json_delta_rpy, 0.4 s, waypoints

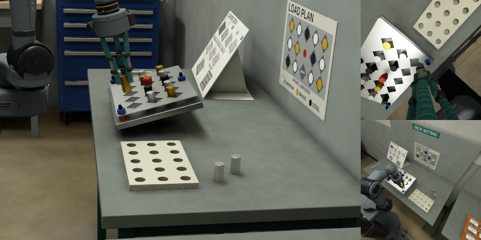R 384 -75 1002, 24 -1 -97, -13 -99 -2, 25. Base. Camera 224 -1792 1483, 18 93 -33, 98 -18 5

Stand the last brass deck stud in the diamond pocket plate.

{"arm": {"position": {"x": 16.8, "y": 16.8, "z": -38.0}, "rotation": {"roll": 0.5, "pitch": -1.5, "yaw": 0.5}, "grip": 0.11}}
